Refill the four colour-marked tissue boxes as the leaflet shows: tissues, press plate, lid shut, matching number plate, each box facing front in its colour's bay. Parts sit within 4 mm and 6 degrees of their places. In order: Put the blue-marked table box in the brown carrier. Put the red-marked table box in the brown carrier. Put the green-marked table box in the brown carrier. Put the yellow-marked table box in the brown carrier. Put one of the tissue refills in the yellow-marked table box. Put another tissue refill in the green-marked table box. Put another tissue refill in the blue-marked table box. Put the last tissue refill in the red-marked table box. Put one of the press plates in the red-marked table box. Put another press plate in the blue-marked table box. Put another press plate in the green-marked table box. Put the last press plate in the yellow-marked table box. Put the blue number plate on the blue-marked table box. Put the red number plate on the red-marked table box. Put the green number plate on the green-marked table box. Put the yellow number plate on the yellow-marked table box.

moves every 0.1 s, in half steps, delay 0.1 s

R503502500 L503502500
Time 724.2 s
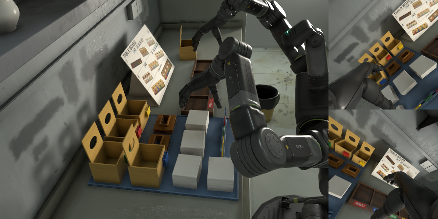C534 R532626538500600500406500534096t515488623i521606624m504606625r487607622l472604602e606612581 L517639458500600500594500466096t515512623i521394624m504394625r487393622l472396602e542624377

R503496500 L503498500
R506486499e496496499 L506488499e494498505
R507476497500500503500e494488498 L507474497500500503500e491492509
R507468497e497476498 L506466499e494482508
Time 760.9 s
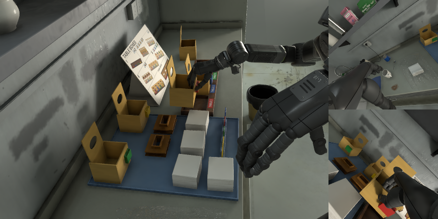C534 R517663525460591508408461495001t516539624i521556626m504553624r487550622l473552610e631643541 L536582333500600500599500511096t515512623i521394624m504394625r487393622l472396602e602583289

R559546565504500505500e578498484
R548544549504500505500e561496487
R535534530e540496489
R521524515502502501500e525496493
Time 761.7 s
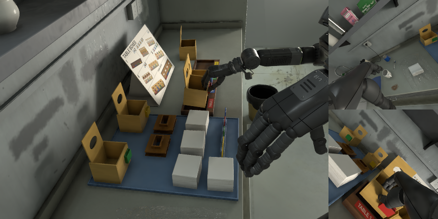C534 R531674540456589511410456494001t516539624i521556626m504553624r487549622l473552610e651643537 L536582333500600500599500511096t515512623i521394624m504394625r487393622l472396602e602583289

hold
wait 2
R496502495
hold
hold
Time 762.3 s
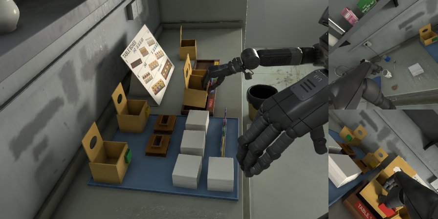C534 R530674540456589511410456494001t516539624i521556626m504553624r487549622l473552610e651643537 L536582333500600500599500511096t515512623i521394624m504394625r487393622l472396602e602583289

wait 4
R498506499
R497514500499498502500
R497518500
R501516498
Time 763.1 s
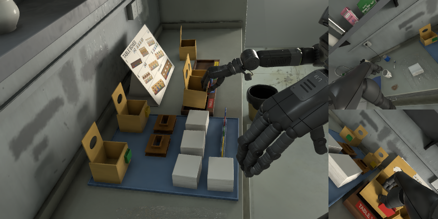C534 R530676540456589510410456494001t516539624i521556626m504553624r487549622l473552610e651643537 L536582333500600500599500511096t515512623i521394624m504394625r487393622l472396602e602583289

R505510493500500500500
R508506489
R507510493494498501500
R503514502490498503500
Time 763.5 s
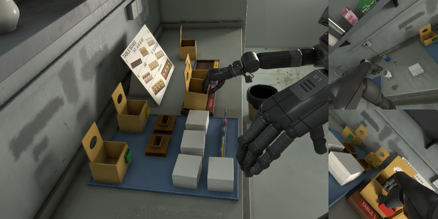C534 R531678539456589510410456494001t516539624i521556626m504553624r487549622l473552610e652644536 L536582333500600500599500511096t515512623i521394624m504394625r487393622l472396602e602583289

R498516506493500500500
R494514505496500495500
R489508505498500489500
R485502504497500483500
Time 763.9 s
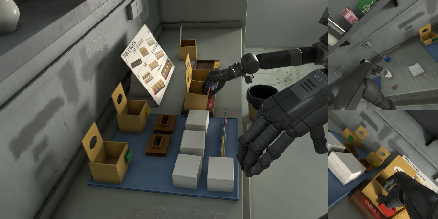C534 R531681539457590505410457495001t516539624i521556626m504553624r487549621l473552610e651641539 L536582333500600500599500511096t515512623i521394624m504394625r487393622l472396602e602583289

R489500502498500486500
R493500500499500492500t498513496i499489496r501496498
hold
hold
